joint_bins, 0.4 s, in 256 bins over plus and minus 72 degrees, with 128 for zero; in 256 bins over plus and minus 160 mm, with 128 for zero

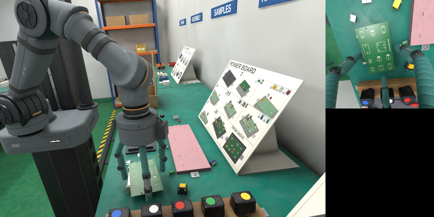R joints -26 -40 31 101 -15 57 14, 352 410 26, 0 0 -100, -60 80 0, 111. Torso joints 663. Base. Camera 775 440 396, -93 7 -36, 10 99 -7

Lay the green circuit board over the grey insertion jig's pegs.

128 128 129 128 128 127 128 222 128 128 128 128
